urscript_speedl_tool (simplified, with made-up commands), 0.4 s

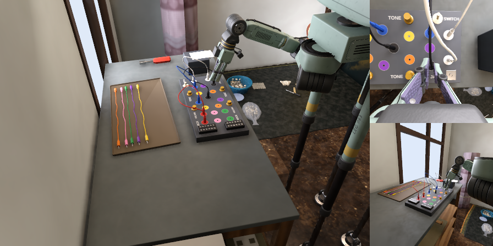R 102 662 1143, -34 94 -2, -15 -4 99, 9. Base. Camera 728, -3 63 78, 100 5 0

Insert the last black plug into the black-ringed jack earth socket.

speedl(in_tool([-0.014, -0.003, 0.033, 0.00, 0.00, 0.00]), a=5)
rq_move(244)
set_base([0.000, 0.000, 0.000])
